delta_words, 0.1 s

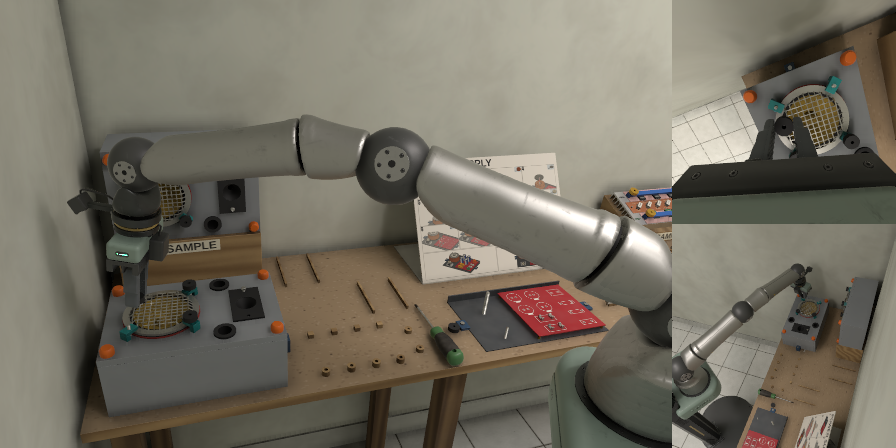R -305 473 667, -14 99 -1, 1 1 100, 23. Base. Camera 670, 2 45 89, 100 -4 0

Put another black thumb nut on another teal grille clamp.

R left 12 down 17 near 11 ccw 5 tipleft 1 close 23 B500500500
